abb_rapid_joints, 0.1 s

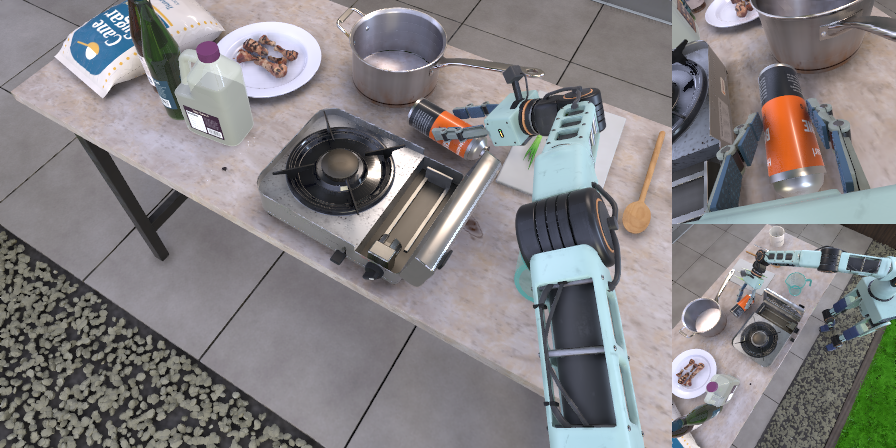R joints 11 78 -39 46 -81 -66 -102, 820 -160 922, 63 46 -62, 59 -81 0, 64. Torso joints 389. Camera 127 222 1734, 53 -10 -84, -22 -98 -2
MoveAbsJ [11.2,77.7,-38.8,46.1,-80.9,-65.7,-101.8], vmax, fine, tool0;
g_MoveTo 63.5;
Set_torso [388.6];

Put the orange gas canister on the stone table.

MoveAbsJ [11.3,78.9,-38.4,45.7,-80.4,-65.0,-102.3], vmax, fine, tool0;
g_MoveTo 54.3;
